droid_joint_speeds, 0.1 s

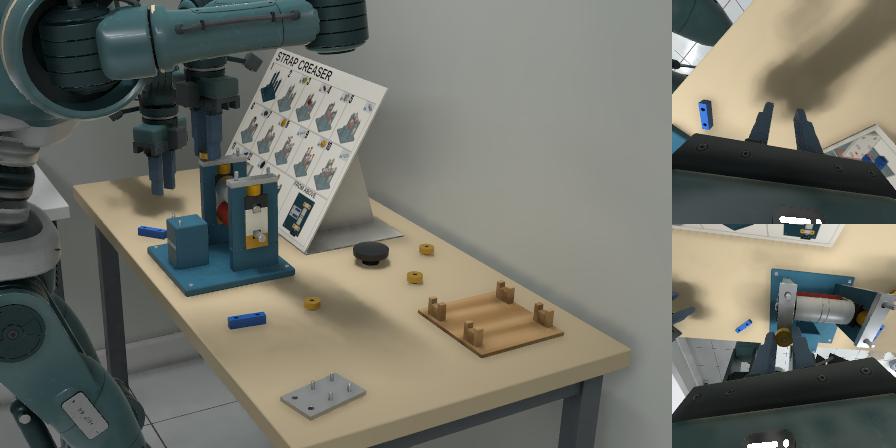R joints 96 19 -96 126 -87 84 89, 280 -20 174, 0 0 -100, 31 -95 0, 22. L joints 82 59 -114 137 -115 73 -148, 275 206 49, -1 0 -100, 77 64 -1, 30. Torso joints 430. Base. Camera -207 -1340 576, 45 82 -35, 88 -48 1

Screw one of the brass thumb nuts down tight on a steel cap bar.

[0.01, 0.00, -0.01, 0.00, 0.01, -0.01, 2.19, 0.88, 0.00, 0.00, 0.00, 0.00, 0.00, 0.00, 0.00, 0.73, 0.000, 0.000, 0.000, 0.00]
